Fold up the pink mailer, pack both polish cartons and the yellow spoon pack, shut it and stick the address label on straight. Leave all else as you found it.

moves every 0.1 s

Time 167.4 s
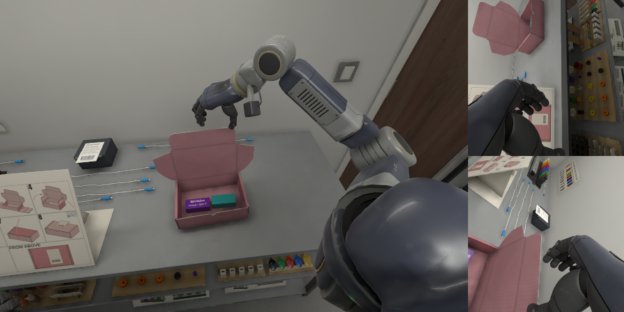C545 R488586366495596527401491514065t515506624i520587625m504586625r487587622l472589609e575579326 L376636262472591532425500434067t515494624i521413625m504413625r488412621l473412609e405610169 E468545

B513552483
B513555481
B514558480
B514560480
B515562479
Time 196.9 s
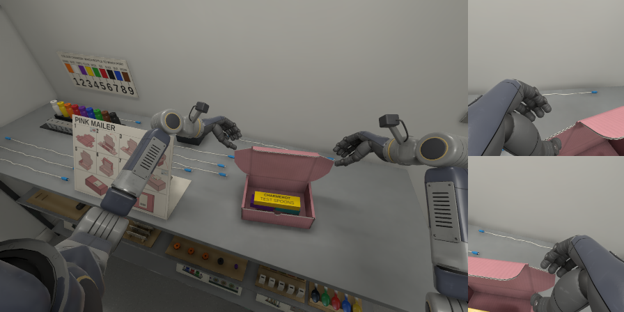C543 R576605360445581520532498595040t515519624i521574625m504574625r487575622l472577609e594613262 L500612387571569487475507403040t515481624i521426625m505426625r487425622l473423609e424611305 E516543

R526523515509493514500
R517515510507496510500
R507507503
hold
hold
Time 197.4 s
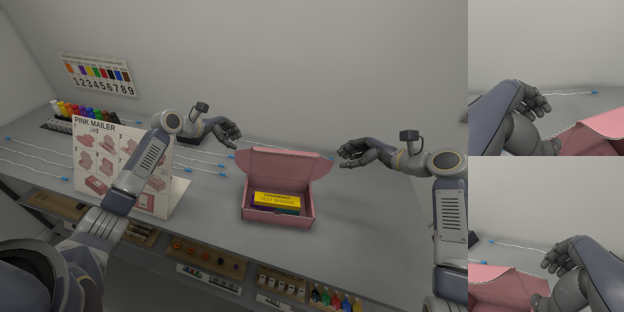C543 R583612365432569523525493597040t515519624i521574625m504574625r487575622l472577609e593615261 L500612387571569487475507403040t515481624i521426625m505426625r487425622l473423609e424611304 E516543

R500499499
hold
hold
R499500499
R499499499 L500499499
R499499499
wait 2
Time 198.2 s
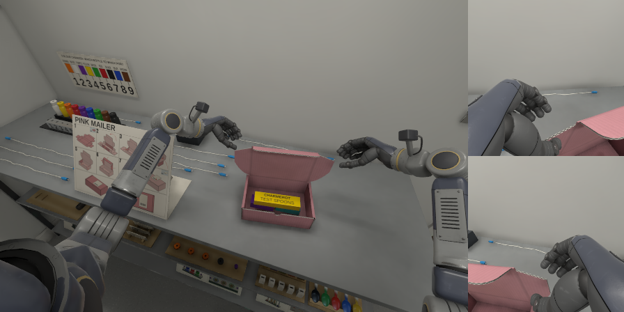C543 R583612365432569523526493596040t515519624i521574625m504574625r487575622l472577609e593615261 L501612387571569487475507403040t515481624i521426625m505426625r487425622l473423609e425611304 E516543

R493506512500494500500t500505500i500496500m500495500r500494500l500496500 L504507494500495500500t500495500i500505500m499505500r500506500l500505500
R486513523500490500500 L508514489500491500500e500513487
R482517518500493500500i500496500m500495500r500494500l500496500 L514517491500493500500m500505500r500506500l500505500
R481517508t500503500i500496500m500495500r500494500l500495500 L518517495t500496500i500505500m500505500r500506500l500505500
R484516503t500503500i500496500m500495500r500494500l500495500 L517515497t500496500m500505500r500506500l500505500
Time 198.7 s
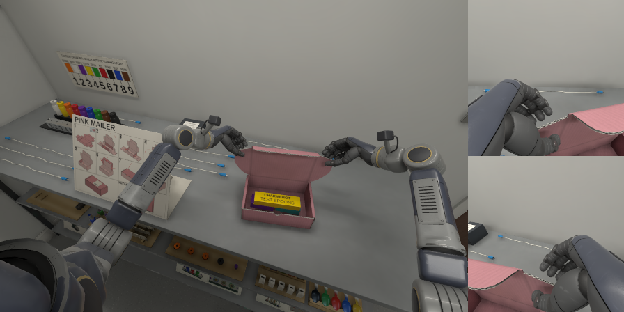C543 R575620373430569516516493599028t515525624i521569625m504567625r487567622l472571609e591612267 L507620384572569493484507402027t515475624i521432625m504433625r487434622l473431609e426616300 E516543

R487512501i500496500m500495500r500494500l500495500 L513512497t500496500i500505500m500505500r500506500l500505500
R491508500t500503500i500496500m500495500r500494500l500495500e498502499 L508507497t500496500i500505500m500505500r500506500l500505500
R495504500t500503500i500496500m500495500r500494500l500495500 L505504498t500496500i500505500m500505500r500506500l500505500
Rt500503500i500496500m500495500r500494500l500494500 L502502499t500496500i500505500m500505500r500506500l500505500
R499500499t500504500i500495500m500495500r500494500l500494500 Lt500496500i500505500m500505500r500506500l500505500
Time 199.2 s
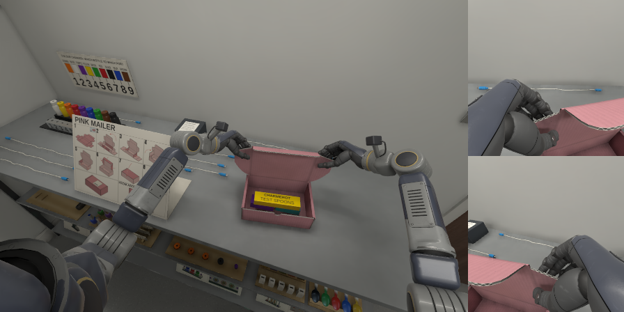C543 R572623374430569516516493598017t515529624i521562625m504559625r487557622l472563609e589613266 L511623384572569493484507402013t515469624i521440625m504441625r487443622l472438609e428618300 E516543

Rt500504500i500495500m500495500r500494500l500494500 Lt500496500i500505500m500505500r500506500l500505500
Rt500504500i500495500m500495500r500495499l500494500 Lt500495500i500505500m500505500r500505499l500505500
Rt499504500i500495500m500495500l501494500 Lt500495500i500505500m500505500r500502499l500505500
R500499498500501500500t499504500i500495500m500495500l501495500 L500499499500499500500t500495500i500505500m500505500l500505500
R500499497500506500500t500504500i500495500r500499500 L500499497500494500500t500495500i500505500
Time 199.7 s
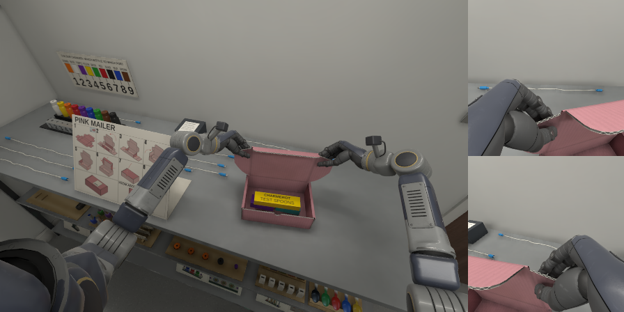C543 R572623374430569518518493598003t515535624i521555626m504552626r487552621l473554610e589614266 L511623384572569494486507401001t515463625i521447626m504448626r487447621l472446609e429618299 E516543

R499500496500512500500t500504500i500495500 L500500495500488500500t500492497i500504498m500502498r500501500l500505500
R498500494500518500500t500501500i500497500r500498500l500499500 L500500493500482500500t502476489i499512494m501507496r501503499
R497500493500523500500t502516494i499492496m501494497r501497499l500496500 L501500493500478500500t505462478i498520489m501511493r501505498l501503499
R496500493500525500500t504532485i499485492m501490495r501495498 L501499493500475500500t506459475i498522488m501512493r501506497l502503499
R495500494500526500500t506542475i498479488m501487492r501493497l501496499 L502499493500473500500i498523488m501513493e521511491
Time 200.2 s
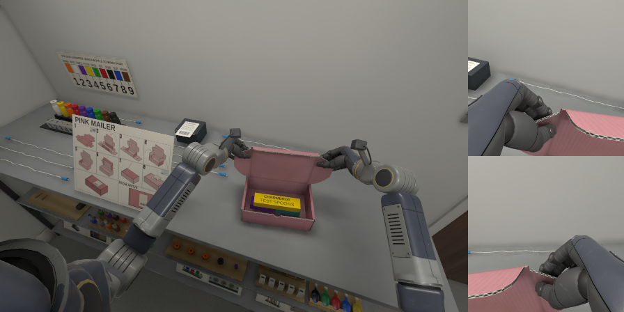C543 R572623372443570543554493584000t516538624i524550624m504550625r488551621l472551610e583623257 L511623382568570522524507403000t516460624i521448625m503449625r488449621l472449609e435625292 E516543

R494500495500527500500i497480489l501496498 L503499493500472500500r501505498
R493499495500528501500i495480489m501487493 L504499493500472500500r501504498
R493499495500527501500i497478488 L504499494500473500500i498524487
R493500496500525500500r501495498l501499500 L505499494500475499500
R494500497500524500500 L505499495500476499500
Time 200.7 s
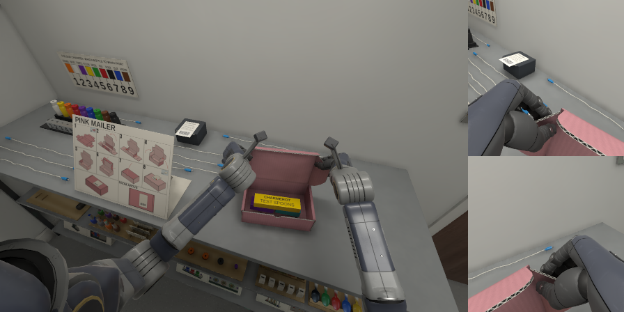C543 R570623371468569564586492551000t515539623i520551625m502550625r487549621l472549609e571629255 L511623380551569550565507424000t516460623i521448625m506449625r488449621l473450609e447627292 E516543

R494500498500523501500 L505499496500477500500
R494500498500521501500 L505499496500480500500e522488518
R495500499500517500500 L505499497500483499500
R496500500499510500500 L503499498500490499500
R498500499
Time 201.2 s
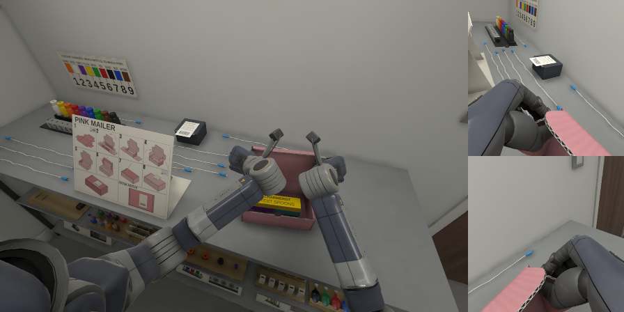C543 R569623370491569572598492520000t515539623i520551625m502550625r487549621l473549609e565627260 L512623379532569565586507450000t516460623i520448625m506449625r488449620l473450609e457623298 E516543

hold
hold
R499500500500499501500t504531484i499483491m503489494r501496498 L501498499500501500500t503469484i499518491m499510495r500502499
R499500500500497501500t501511496i500494497m501497498r500499499 L500499499500503500500t501489496i500506497m499503498r500501500l500501500
R501500500500492500500t500499500i500501500m500501500r500501500l500501500e508501495 L499499500500508500500t500501500i500499500m500499500r500499500l500499500
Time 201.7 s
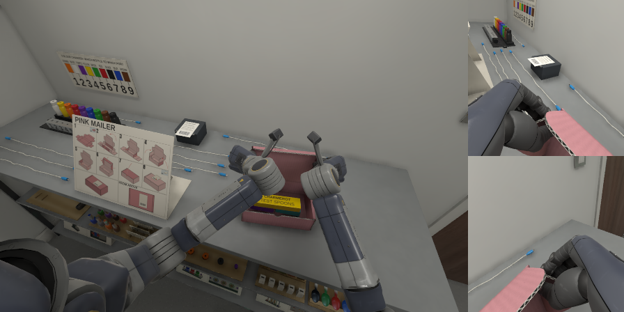C543 R569623370488569571597493524000t515538623i521552625m502550625r487549621l473549609e565627260 L512623380534569564584508447000t516460624i521447625m505448625r488449621l473451609e457623298 E516543

R502500500500486500500t500498500i500502500m500502500r500502500l499502500 L498500501499514499500t500502500i500498500m501498500r500498500l500498500
R503500500500482501500t500497500i499503500m499503500r500503500l500503500 L497500501499518499500t500503500i500497500m501497500r500496500l500497500
R503500500500480501500t500497500i500504500m499504500r500504500l500505500 L497499501500520500500t500504500i500497500m501496500r500496500l499496500
R504499501500479500500t500489500i500513500m499515499r500514500l500520500 L496499502501521500500t500512500i500487499m501486500r500490500l500478500
R505498502500479500500t500482501i500520501m500519500r500521500l501526499 L496500503500521500500t499519501i500481500m500482500r500479501l502475499e479504491
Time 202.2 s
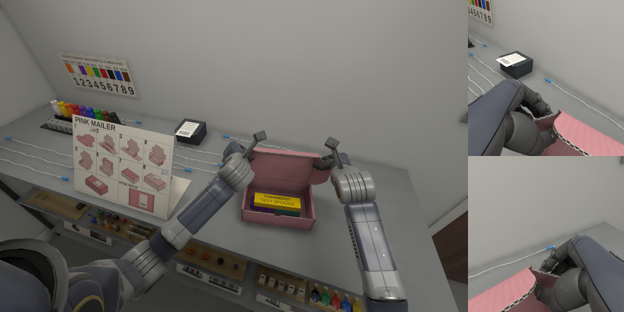C543 R570623371463569562582493557016t515530624i521561625m501561625r487560621l472563610e571629255 L512623381555570547559507420017t516469624i521438625m506437625r488440621l471436610e447628292 E516543

R504499502500482500500t500476501i500524501m502527501r499522501l501526500 L496500503500518500500t499524501i500476500m499481500r500475501l502472499e482501496
R504498500501485500500i500519500m502518500r499519500l500519500 L495497502500514499500i500482500m498482500l501482499
R510489493501489500500t500491500m502512500r501513500l500509500 L489489496500510499500r500489500
R517479486500493500500l500504500 L480480492501508500500l499498500
R520475483501493497500m501502500 L475475491502508503500r500497500
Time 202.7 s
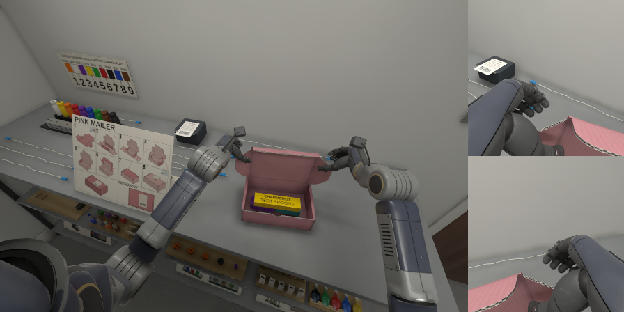C543 R575617368451569552567492574059t514510625i521584625m503584625r487584622l472587609e578627254 L505617379564569534539508408059t515490625i521416625m504416625r488416622l472413609e439628289 E516543

R521476485502491493500 L474476493504509506500
R518485494505489486500 L480486499509510512500
R514496502507488480500e513495496 L488497506513511517500e485496499
R510503507508489478500 L494502510515511518500
R508505508509490478500 L495504510515511518500
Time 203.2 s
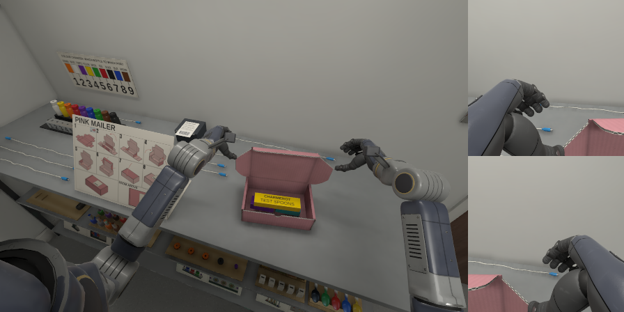C543 R584614367464578552543465583060t514510625i521584625m504585625r488585622l472587610e585624252 L497614382550578538515535408060t515491625i521416625m504416625r488415622l472413609e431626288 E516543

R507506507509490478500 L495505509515511519500
R507505507509489477500 L495506509516510519500
R507505507509489477500 L495506509516510518500
R506506507509490478500 L496506509515510518500e485493502
R503509508508491479500 L500508508514510517500
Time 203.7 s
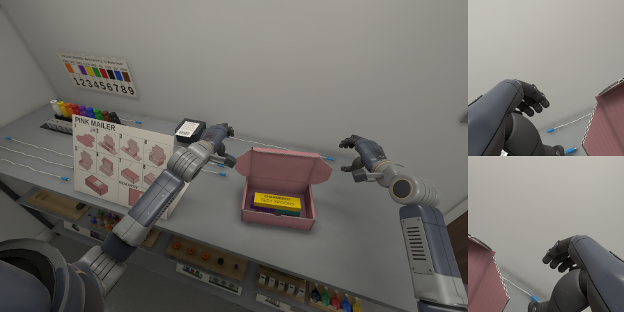C543 R589617373487579560506440580060t514510625i521584625m504585625r488585622l472587610e589623250 L494617388531579553480560422060t515491625i521416625m504416625r488415622l472413609e424624287 E516543

R498511508507492482500 L504511506512509515500
R490513505505495489500 L511513502507505509500
R484513502502498496500 L516513498503502503500
R487508500 L512508497
hold
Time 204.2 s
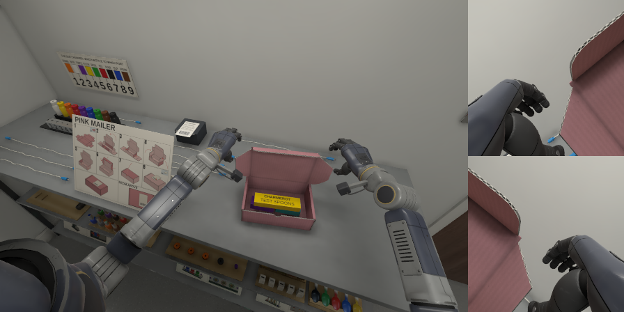C543 R584623375494577563492436577060t514510625i521584625m504585625r488585622l472587610e588624249 L499623389526577558467564430060t515491625i521416625m504416625r488415622l472413609e425625287 E516543

R499499499 L500500498
hold
R499499499
R495499499 L504499497
R491499498 L508499495
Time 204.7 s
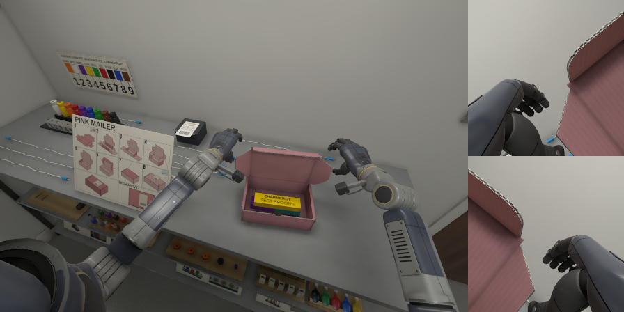C543 R583623375494577563492436577060t514510625i521584625m504585625r488585622l472587610e587625249 L501623388526577558467564430060t515491625i521416625m504416625r488415622l472413609e426625287 E516543

R490499498499499500500 L509499494499499500500
R490500497 L509499493
R490499495 L508499492
R491499493 L506499491
R491499493t501500500 L506499490
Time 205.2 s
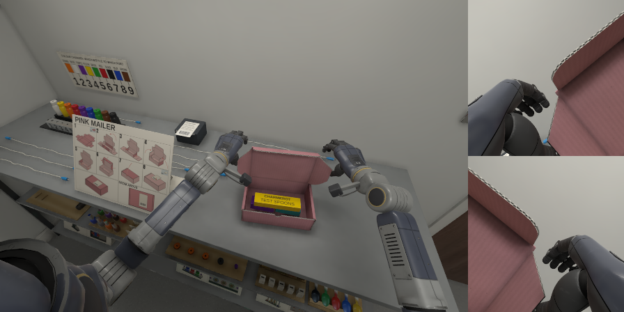C543 R578623373494578563492437577060t514510624i521584625m504585625r488585622l472587610e585626248 L505623385525578558468563429060t514491625i521416625m504416625r488415622l472413609e430627286 E516543

R490500493 L507500490
R489500493t502500500 L507499491t502500499
R490499494 L507499491
R490500496 L508500492
R489500497t502500500 L509500494
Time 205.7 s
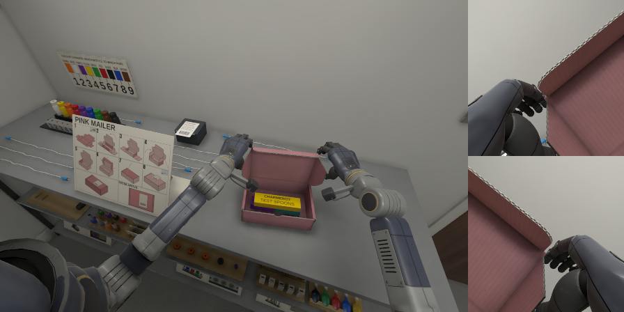C543 R572623371494578563491437577060t514509624i521584625m504585625r488585622l472587610e581629246 L509623381525578558468563429060t514491624i521416625m504416625r488415622l472413609e433629284 E516543

R489500496501499500500 L509500493501501499500
R490502496502498500500t503500500 L508502493502503499500t502500501
R490503496502496500500 L507503493502504499500
R490504497502495500500e506498496 L507504494502504499500t503500501
R491505499502495500500t503501500 L509505496501505499500
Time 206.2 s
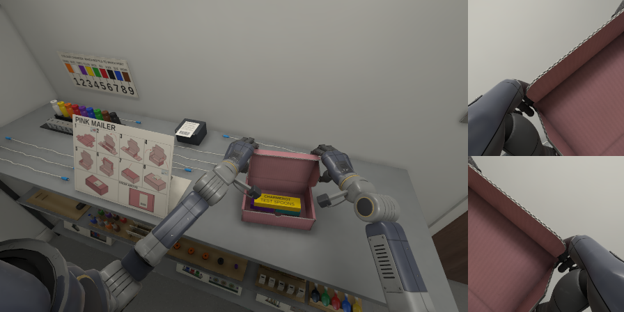C543 R567625369490576564487435575060t514509624i521584625m504585625r488585622l472587610e581629244 L513624378530576558465565433060t514491624i521416625m504416625r488415622l472413609e434630282 E516543

R492505500501495501500 L509506497500505500500
R495507500 L505507499501503500500
R498508500501498500500i501500500 L501508499501502500500t504499500
R499509499501498499500 L500509499501502500500e496499499
R499509498501497499500t504500500i501498500 L501509499501503501500t504499500
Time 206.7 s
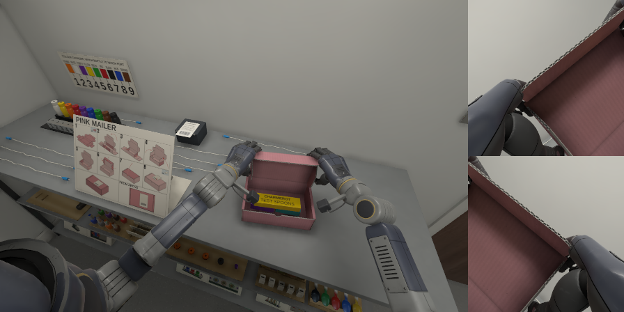C543 R565628370486574565482433572061t515509624i521586625m504585625r488585622l472587610e583629244 L516628377534574558460567437061t515491624i521414625m504416625r488415622l472413609e432630282 E516543

R497508497500494497500 L502508497500506503500i501502501
R495507495498491495500i500497501 L503507494500509505500i501503501
R494507493499489493500t503501501 L504507492502510507500
R494507491501489491500i500497501 L503507489504511509500
R493508489502490490500t502502501i500498500 L503508488505510509500i500502500
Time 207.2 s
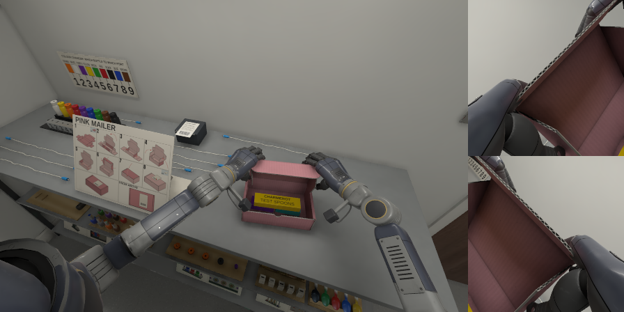C543 R563631366484576563461437567061t516508625i521583626m504585625r488585622l472587610e588626242 L517631373535576555442563448061t516492624i521416626m504416625r488415622l472413609e421623287 E516543

R492509489503492490500 L503509488505508509500t502498500
R493509489503493489500t500504500m500499500r500495500l500494500 L503509488506506510500
R493509490503495489500t501509500i500498500m500498500 L503508488507505510500
R493509490503497489500t502513499i500496500m500496500 L503509489507503509500i500499500
R493510490504499489500t503510500i500497500m500498500 L503510489507501509500
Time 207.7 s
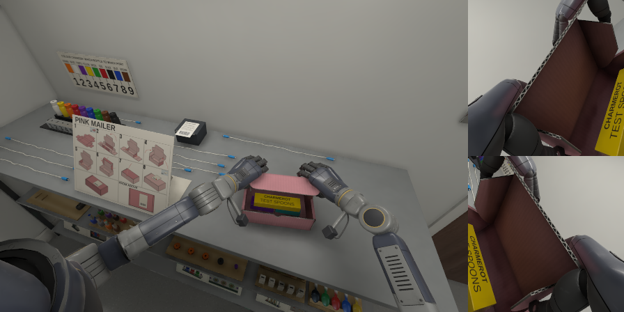C543 R560636361492575565444443560055t514512625i521581626m504583625r488580622l473581610e587628238 L518636368527575560428557460060t515491624i521417626m504416625r488415622l472413609e418621287 E516543

R494511491505501490500t503507499i500497499m500497499r500496500l500497500e490508488 L502511489508499508500t502498501
R494513491506503491500t502503500m500498500e485510486 L503512489508496507500
R493514492507505492500t502501500i500499500e479511484 L504513490509495506500t502497500
R491513494507505493500t501500500i500501500 L505513492509495505500
R490510496t501500500 L506509494505495504500t501498500i500501500m500501500r500506500l500506500
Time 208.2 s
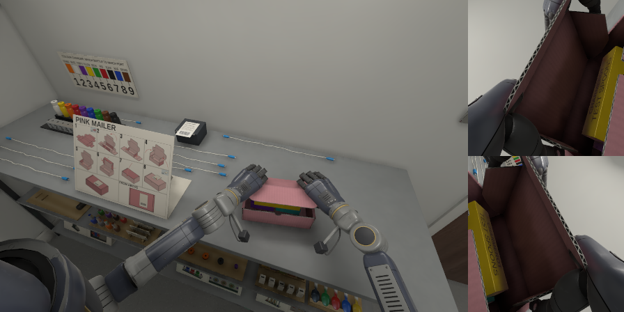C543 R561641358506566575439443555050t514514624i521580625m504580625r488576622l472578610e580632231 L516642365519567572425557467059t515490624i521416626m504416625r488415622l472414609e424630274 E516543

R490506498500503496500t501500500i500501500 Lt500494500i500504500m500502500
Rt501500500m500501500 Lt500495500
Rt501500500 Lt501497500i500502500
L508500496t501499500i500501500
Rt501500500 L506499496t501500500
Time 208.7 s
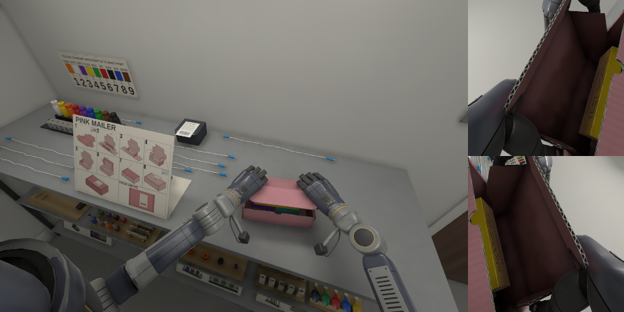C543 R561642358508565575437445554053t514513624i521581625m504580625r488576622l472578610e581632230 L516642365519567572425557467057t514489625i521417626m504418625r488421622l472419609e425630273 E516543

L501496498500496503500t500499500i500501500
L495493499496496502500t501500500i500499500m500499500r500499500l500499500
Rt501500500i500501500 L492489498489496500500t500501500i500498500m500497500r500497500l500497500
L492486496483496498500t501503500i500496500m500496500r500496500l500496500
Ri500499500 L491484495478497496500t502504500i501497500m500494500r500494500l500494500
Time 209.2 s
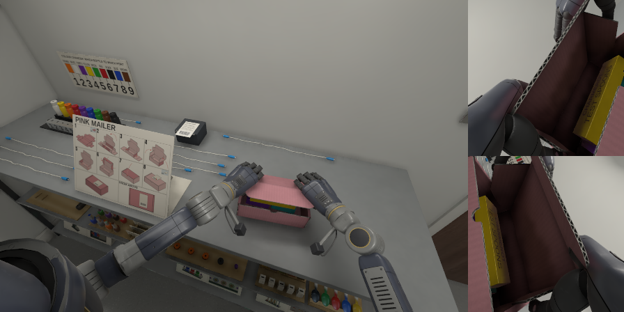C543 R559641357507567574439444556054t514512624i520583625m504581625r488576622l472578610e578633230 L513639364520579559427552455064t512493624i521412626m504415625r488418622l472416609e419625280 E516543

L491484496476497496500t503509500i501493500m500491500r500487500l500489498
R501503500 L492485496475496498500t503509500i500494500m500493500r500489500e485466539
L494486496475496501500t501505500
L497486495477495506500l500498499
L500486495478495510500
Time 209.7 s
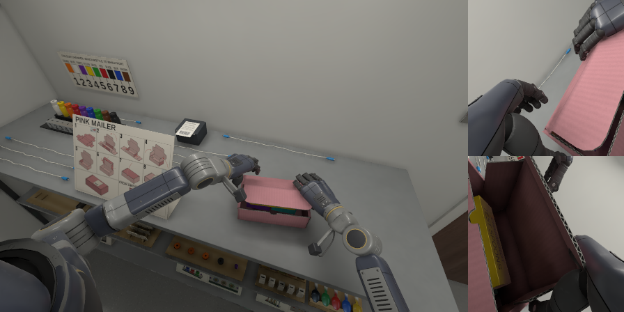C543 R558642357509566574439445557054t514512624i520582625m504581625r488576622l472578610e577633230 L509632360516596523431528433079t515501624i521406626m504407625r488406622l472406607e413607300 E516543

L502487495479494511500
L504488494480492511500t500499500e523468536
L511490494481489510500e530472533
R502501499500500500500 L520491495484486509500e538476530
L528494494488484507500e544481525
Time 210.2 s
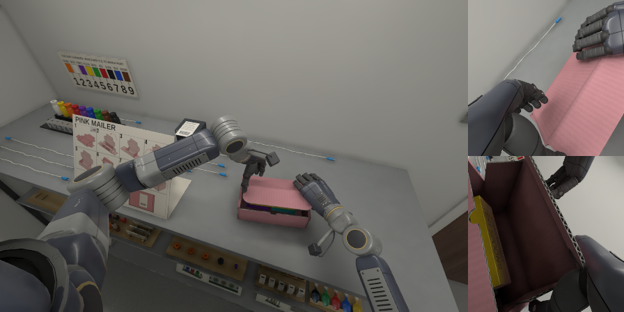C543 R558642357509567574439445557054t514512624i520582625m504581625r488576622l472578610e577633229 L515626356496599484446485417078t515500624i521406626m504407625r488406622l472405607e427592319 E516543

L533496492492484505500e543487518
L536499491497486502500e541492512
L538501491501489500500e537496507
R501500500 L536503490502491499500e534498504
L531505489503492499500e529499502
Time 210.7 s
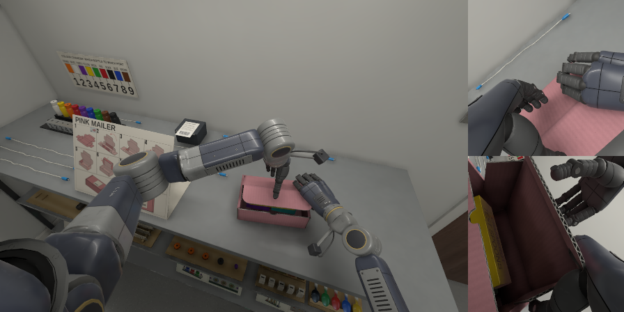C543 R558642357509567574439445557054t514512624i520582625m504581625r488576622l472578610e577633229 L535627351498598480467481408078t515500624i521406626m504407625r488406622l472405607e449587325 E516543

L521509489504494499500
R504499500 L511510490504497498500
R512496501499500500500 L503507493
R519495503497498501500
R518497510490494503500t500497500i500503500m500504500r500508500l501506500 L500500499501500500500
